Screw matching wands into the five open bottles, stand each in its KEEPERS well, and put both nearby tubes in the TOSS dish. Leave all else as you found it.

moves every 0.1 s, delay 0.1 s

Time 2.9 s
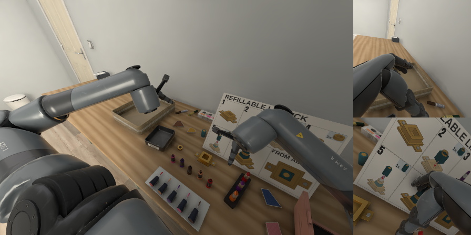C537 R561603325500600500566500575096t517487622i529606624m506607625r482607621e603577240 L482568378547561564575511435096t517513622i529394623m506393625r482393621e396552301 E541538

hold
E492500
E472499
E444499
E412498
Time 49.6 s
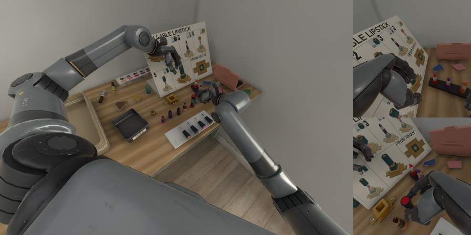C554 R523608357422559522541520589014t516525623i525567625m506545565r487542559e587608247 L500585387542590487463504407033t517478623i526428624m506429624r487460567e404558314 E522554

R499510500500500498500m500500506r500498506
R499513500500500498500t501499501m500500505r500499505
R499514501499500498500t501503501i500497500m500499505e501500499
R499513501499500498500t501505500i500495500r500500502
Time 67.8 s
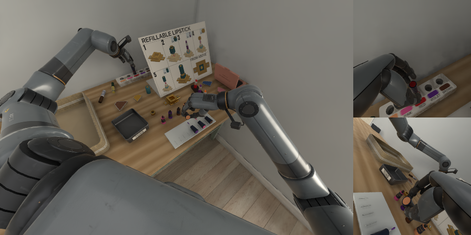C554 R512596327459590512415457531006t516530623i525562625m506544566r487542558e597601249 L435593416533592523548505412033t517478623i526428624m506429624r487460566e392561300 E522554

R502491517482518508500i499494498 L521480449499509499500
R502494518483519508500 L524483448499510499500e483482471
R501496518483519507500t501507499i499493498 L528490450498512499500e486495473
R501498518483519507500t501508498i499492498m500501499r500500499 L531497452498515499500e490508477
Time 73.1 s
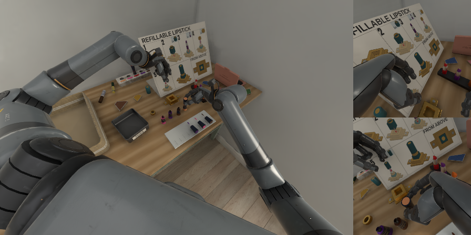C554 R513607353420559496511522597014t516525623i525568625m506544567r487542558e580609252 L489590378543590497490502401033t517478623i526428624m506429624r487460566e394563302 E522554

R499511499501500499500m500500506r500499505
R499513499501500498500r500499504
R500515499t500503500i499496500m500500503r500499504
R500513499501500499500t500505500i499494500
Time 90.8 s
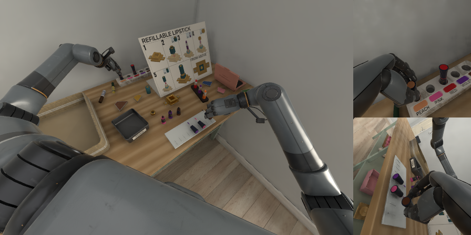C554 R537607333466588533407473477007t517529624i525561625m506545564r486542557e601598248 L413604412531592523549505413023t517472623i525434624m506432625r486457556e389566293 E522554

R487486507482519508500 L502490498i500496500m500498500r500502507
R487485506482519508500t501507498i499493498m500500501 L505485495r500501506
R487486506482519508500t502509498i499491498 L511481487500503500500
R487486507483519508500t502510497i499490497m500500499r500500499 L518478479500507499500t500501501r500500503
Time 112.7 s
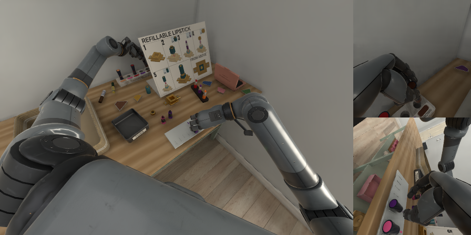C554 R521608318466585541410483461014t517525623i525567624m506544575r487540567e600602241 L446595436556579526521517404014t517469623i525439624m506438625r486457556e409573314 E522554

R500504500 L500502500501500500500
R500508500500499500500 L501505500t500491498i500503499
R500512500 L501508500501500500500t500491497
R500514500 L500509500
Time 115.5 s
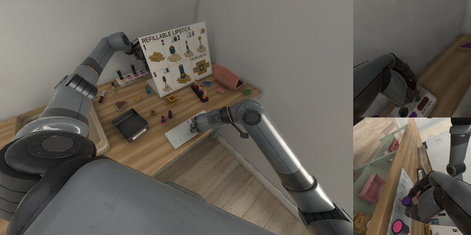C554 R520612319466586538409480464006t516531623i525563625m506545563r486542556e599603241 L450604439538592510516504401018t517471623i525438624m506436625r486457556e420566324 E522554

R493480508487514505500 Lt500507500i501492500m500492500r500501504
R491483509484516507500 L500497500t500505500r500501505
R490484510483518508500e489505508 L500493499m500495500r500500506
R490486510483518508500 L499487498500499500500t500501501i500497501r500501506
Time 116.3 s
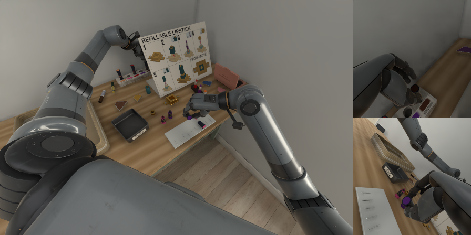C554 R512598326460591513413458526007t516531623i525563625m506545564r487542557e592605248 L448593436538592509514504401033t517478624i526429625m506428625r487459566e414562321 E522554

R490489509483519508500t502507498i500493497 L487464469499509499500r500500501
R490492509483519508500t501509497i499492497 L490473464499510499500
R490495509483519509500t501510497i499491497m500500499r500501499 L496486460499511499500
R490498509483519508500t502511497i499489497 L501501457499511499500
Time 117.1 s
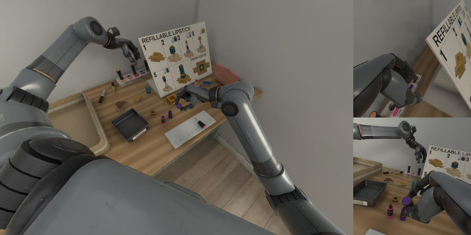C554 R503593334440580493455474586005t516531623i525562625m506545564r486543556e581610251 L447587401541591498487503401033t517478624i526428624m506428625r487460567e390562297 E522554

R489500508482519508500 L513528451499509499500
R489500508482519508500e491500506 L514523451499509498500
R490501508483518507500e499496507 L514515452498509498500
R491502507483518507500e503494508 L515506451499509499500
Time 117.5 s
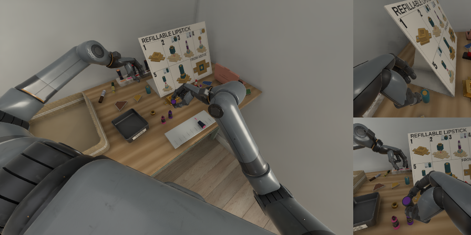C554 R498592338429570492484496599005t516531623i525562625m506545564r486543556e576610253 L453598380542591492474503403033t517478624i526428624m506428625r487460567e384566282 E522554

R493504505484517508500e506494506 L514497453499508499500
R495506503485517507500e501498503 L513489455499508499500
R497505502488513505500 L510488467499506499500
Rt503508498i499492497 L505494484
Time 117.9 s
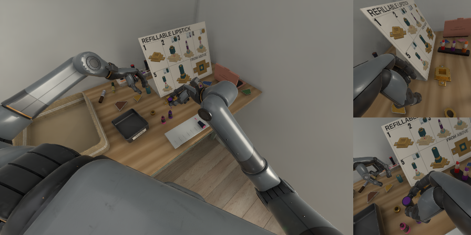C554 R494594340420560495509519598005t516532623i525562625m506545564r486543556e576610255 L459595360541590487463503407033t517478624i526428624m506428625r487460567e381567272 E522554

R500501501t503505499i500495498
Rr500499501
Rt502505499m500500501
R500501499
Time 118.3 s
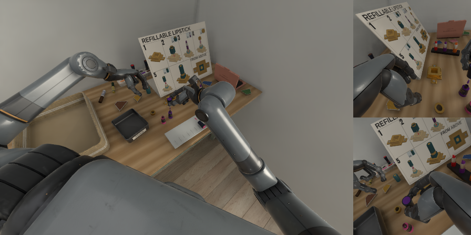C554 R494594340419559496511522597006t517531624i525563624m506545564r486543557e576610254 L460595358541590485462502407033t517478624i526428624m506428625r487460567e381567271 E522554

R499503498501500501500
R499504499
hold
hold
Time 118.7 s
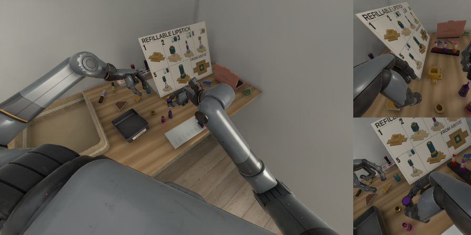C554 R494596340419558496511521597007t517531624i525563624m506545564r487542557e576611253 L460595358542590485462502407033t517478624i526428624m506428625r487460567e381567271 E522554

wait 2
R500501500
L500500500
R501502500
R501502500
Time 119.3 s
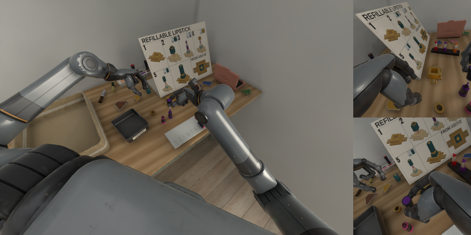C554 R494596340419558496511521597007t517531624i525563624m506545564r487542557e576611253 L460595358542590485462502407033t517478624i526428624m506428625r487460567e381567271 E522554

R500503499
R500504499t500505499
R500505500
R500505500
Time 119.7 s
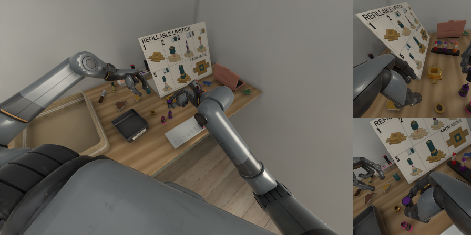C554 R494598340419558496510521597007t516530624i525563624m506545564r487542557e576611252 L460595358542590485462502407033t517478624i526428624m506428625r487460567e381567271 E522554

R500505499
R500505499
R500505500
R500505500
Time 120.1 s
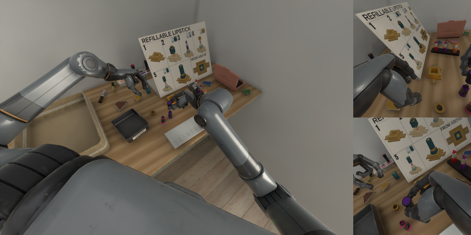C554 R494600339419558496510521597007t516530624i525562624m506545564r487542557e576612251 L460595358542590485462502407033t517478624i526428624m506428625r487460567e381567271 E522554

R500505500
R500505500
R500505500
R500506500
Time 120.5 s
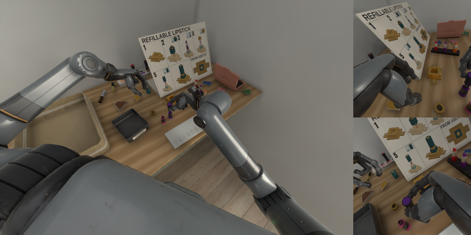C554 R494602339419558496510521597007t516530624i525562624m506545564r487542557e576612250 L460595358542590485462502407033t517478624i526428624m506428625r487460567e381567271 E522554

R500506500
R500505500
R500503499
R500502499t502506498i500495499
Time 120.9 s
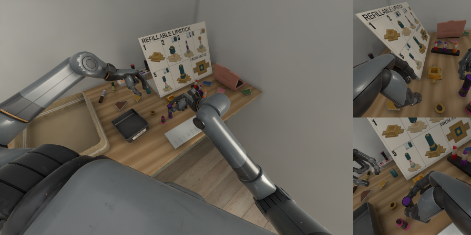C554 R494605339419558496511521597007t516530624i525562624m506545564r487542557e576613249 L460595358542590485462502407033t517478624i526428624m506428625r487460567e381567271 E522554

R500502500
R500502500
hold
hold
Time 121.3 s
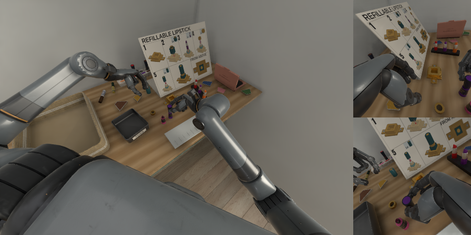C554 R494605339419558496511521597006t516531623i525563625m506545564r487542557e576613249 L460595358542590485462502407033t517478624i526428624m506428625r487460567e381567271 E522554

hold
R500501500t501503499i500497499
R500503500t500500501i500499500
Rt500499500i500501500
R501502500t500498500i500502500
Ri500503500
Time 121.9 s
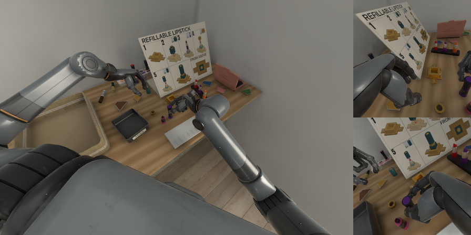C554 R494606339419558496510521597008t516530624i525564625m506545564r487542557e576613248 L460595358542590485462502407033t517478624i526428624m506428625r487460567e381567271 E522554

R500501500t500497500i500503500
R500502500t500495500i500504500m500499504r500499503
R500505500500500499500m500499507r500498506
R500508500500500498500m500499507r500498506
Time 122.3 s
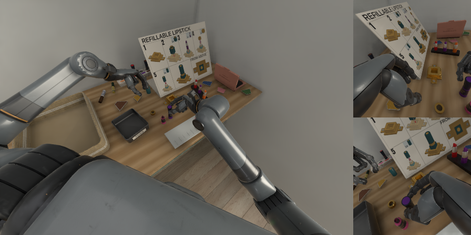C554 R494607340419558496511521597014t516526623i525568625m506544566r487542559e576613248 L460595358542590485462502407033t517478624i526428624m506428625r487460567e381567271 E522554

R499511500501501498500t501498500i500501500m500500506r500499505
R500514500501501498500m500500504r500500504
R499515500500500498500t501503500i500498500m500500503
R500513500500500498500t500505500i500495500
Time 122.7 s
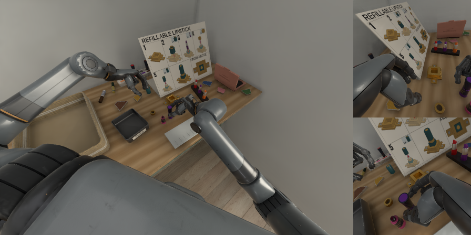C554 R494612340421561497512520597016t517523623i526569625m506544574r487540565e575614246 L460595358542590485462502407033t517478624i526428624m506428625r487460567e381567271 E522554

R500510500501500498500r500500501 L501500500
R500507500t500504500i500495500 L505498500500499500500
R500504500t500503500i500495500 L511496500500497500500
Rt500503500i500495500 L521493500500495500500
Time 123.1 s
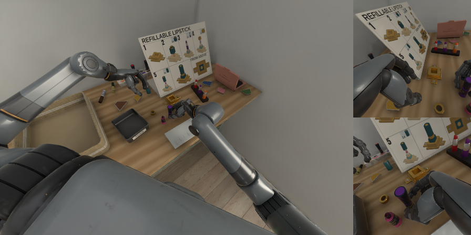C554 R494616340422563498512519597008t517529623i525564625m506544575r487540567e575615245 L461594358542590486463502407033t517478624i526428624m506428625r487460567e381566272 E522554

Rt500499500i500499500 L530491500500493500500
R500498499t500504499i499495498m500500499r500500499 L537488500500490500500
R500496500t501510497i499490496m500500497r500500497 L542487500500489500500
R500492500t501514496i499487495 L537488500500491500500
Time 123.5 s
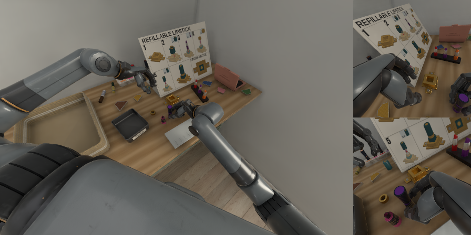C554 R494616340422563498512519597007t517529623i525561625m506544575r487540566e575615245 L475590358543590491475502403033t517478624i526428624m506428625r487460567e382553282 E522554

R501489500t502514496m500500497r500500497 L529490500500493500500
R500487500m500500497r500500497 L524492499500494500500e511470519
R502486501500501500500i499488496m500500497r500500497 L523492500500493500500e511489521
R506484503500502500500m500500497r500500497 L525491501500493499500e512516526
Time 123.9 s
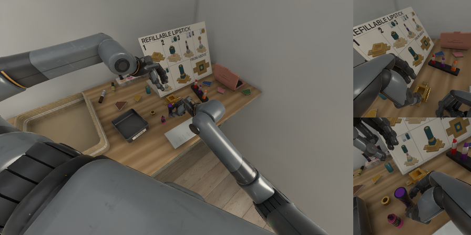C554 R494612340422563498512519597005t515531623i525560624m506544570r487540562e575614247 L487586358542590495486501401033t517478624i526428624m506428625r487460567e387542292 E522554

R509483505500504500500t504513497m500500497r500500497 L528491501500493499500e515534532
R512482507500506500500 L530490501501492500500e522535535
R523482512500510500500m500500497r500501497 L536488500501491500500
R533482516500514500500 L542486500500490500500
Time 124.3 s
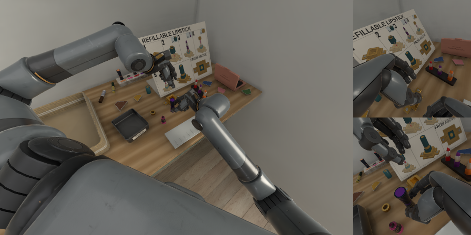C554 R499604343422563504520519596005t516531623i525561625m506544567r487540559e576613249 L500582359543590501498502400033t517478624i526428624m506428625r487460567e397555307 E522554

R539487519500516500500 L542486500500490500500
R537492519500516500500m500501498r500501499 L536488499501491500500
R522496511500509500500e504497500 L520493500501495501500
R506499503500503500500
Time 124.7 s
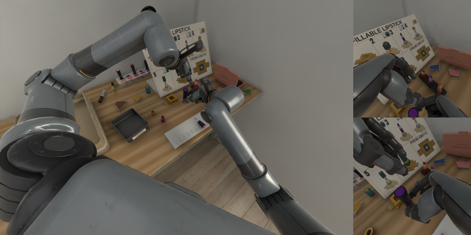C554 R514599351425563521541519589005t516531623i525561625m506544564r487542557e577612250 L516577359542590507512503401033t517478624i526428624m506428625r487460567e413559321 E522554

R499500500
L498500499500500499500
hold
hold
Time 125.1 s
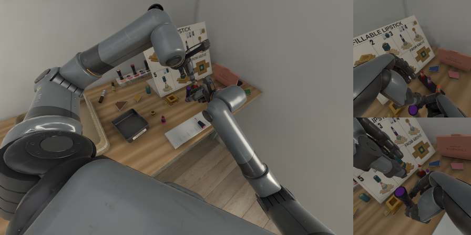C554 R515599351425563522542519589005t516531623i525561625m506545564r487542557e577612250 L516577359542590508513503401033t517478624i526428624m506428625r487460567e413559321 E522554

R500500500499500500500 L498502494500495500500t500498500i500502501m500502500
R499500500 L495504487500489500500t500495499i500501500m500503499r500500499
R499499501498500500500 L494506481500486500500t500499500i500502500m500502500r500500499
R499499501497499501500 L495507479500485500500r500501500
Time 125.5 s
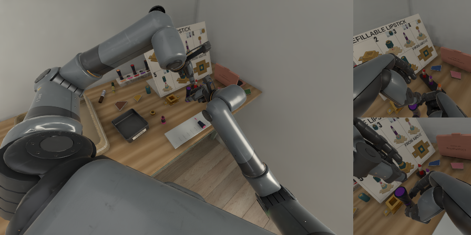C554 R514599351425563521542520588005t516531623i525561625m506545564r487542557e577611251 L515578356542590512523503403029t517475624i526430625m506430624r487460567e415559322 E522554

L497509487500490501500r500500501
R500500500499500500500 L499511496t500497500i500503500m500503500e503507501
L499513499t500494500i500505500m500505500
L499513500m500506500
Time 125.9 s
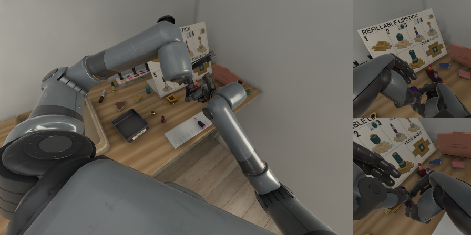C554 R514599352425563519541523588005t516531623i525561625m506545564r487542557e577611252 L513582351539590517534503406026t517475624i525432625m506432625r487460567e416561322 E522554

L500511500t500495500i500505500m500505500
L501508499t500495500i500505500m500505500
L500505500t500494498i500502499m500503498r500500499
L500503500t501488496i500504498m500505497r500500497
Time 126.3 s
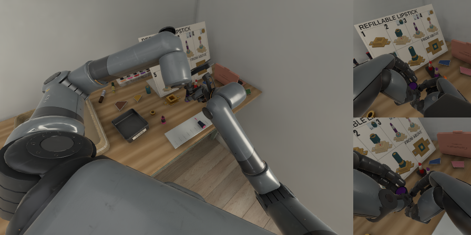C554 R514599352425563519541523588005t516531623i525561625m506545564r487542557e577611251 L514586351539590517534503406017t517470624i525437625m506437625r487460567e416562322 E522554

Lt501485495i500505498m500506497
R500499500500499500500 L500500500500501500500i500506498m500507497r500500497
R500499502500492500500 L500500500500507500500t501486495i499507498m500508497r500500497
R500500503500484500500 L499500501500516500500t501485495r500500497
